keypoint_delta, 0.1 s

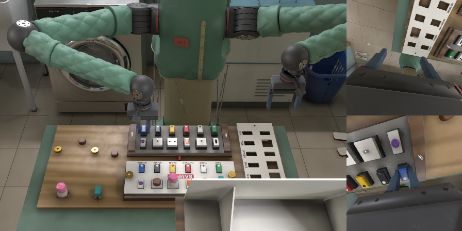R -93 1184 1186, 0 100 0, -100 0 -2, 23. L 414 1050 1187, 0 100 0, -100 0 -2, 90. Base. Camera 1232, 1 68 73, 100 -2 0

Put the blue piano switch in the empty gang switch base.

R500500500514501500484500499 L500500500 B500500500
